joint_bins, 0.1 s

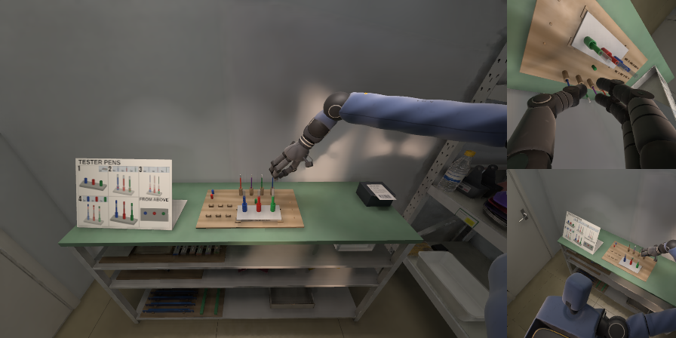R joints 110 61 -106 110 -59 17 39, 775 -281 1047, 21 46 -86, -31 87 38, 14, tips 0 -19 177, 15 17 178, -15 17 178. Torso joints 660. Head -13 32. Camera 143 -28 1498, 83 -18 -53, -22 -98 0

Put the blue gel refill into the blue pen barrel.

129 116 125 116 116 132 140 23 128 128 128 128 128 128 128 128 128 130 128 128
